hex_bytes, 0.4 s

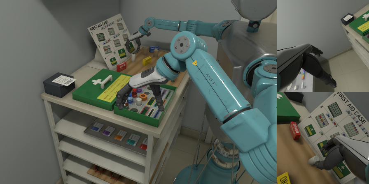R -10 591 1413, 0 100 0, -99 0 14, 40, tips 15 19 124, 21 74 125, 4 74 125. L 25 387 513, 0 100 0, 99 0 -11, 96, tips 15 12 123, 21 -106 124, 4 -106 125. Base. Camera 680, 2 55 83, 100 -4 0

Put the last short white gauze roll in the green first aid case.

8097EF82E80080080096D800800800800800800800800800800800800800800800000800800800800800800800800800800800800
